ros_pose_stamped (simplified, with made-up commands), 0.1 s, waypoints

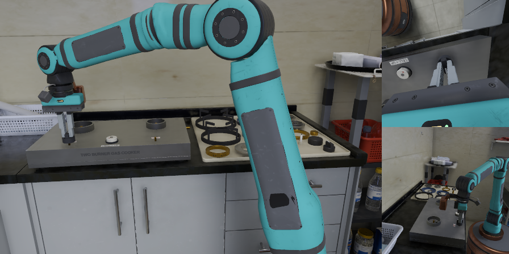R 451 599 111, 1 0 -100, 0 100 0, 11. Camera -461 302 402, 95 -9 -30, -10 -99 -2
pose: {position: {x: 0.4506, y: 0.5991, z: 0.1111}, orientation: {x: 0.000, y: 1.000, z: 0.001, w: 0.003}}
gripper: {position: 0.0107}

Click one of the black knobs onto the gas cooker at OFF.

pose: {position: {x: 0.4503, y: 0.5995, z: 0.1024}, orientation: {x: 0.000, y: 1.000, z: -0.001, w: 0.000}}
gripper: {position: 0.0002}
